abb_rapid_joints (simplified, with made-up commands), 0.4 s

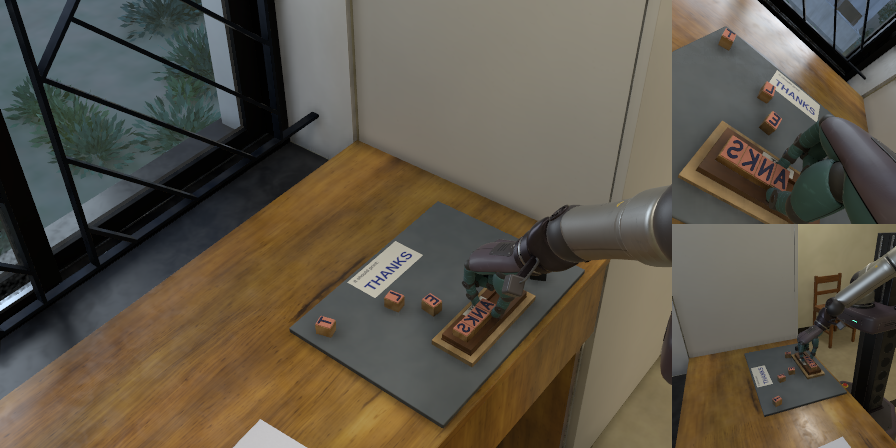R joints -82 58 -61 136 -38 -27 92, 416 122 49, 4 -1 -100, 100 -7 4, 11, tips 15 28 125, 15 64 126, 7 45 63, -10 43 56, -22 42 51. Torso joints 644. Camera -25 982 1040, 49 -58 -65, -79 -61 -6
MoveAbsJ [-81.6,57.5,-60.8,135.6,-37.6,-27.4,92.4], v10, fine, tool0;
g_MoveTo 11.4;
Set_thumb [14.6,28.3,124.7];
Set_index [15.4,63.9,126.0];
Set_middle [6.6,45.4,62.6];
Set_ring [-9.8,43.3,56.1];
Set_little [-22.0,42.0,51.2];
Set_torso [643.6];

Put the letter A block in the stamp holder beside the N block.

MoveAbsJ [-81.9,57.2,-60.7,135.6,-37.6,-26.8,92.5], v10, fine, tool0;
g_MoveTo 8.8;
Set_thumb [14.3,27.4,124.6];
Set_index [15.4,65.0,126.0];
Set_middle [6.5,45.3,63.1];
Set_ring [-9.9,43.5,55.9];
Set_little [-21.5,41.5,51.7];
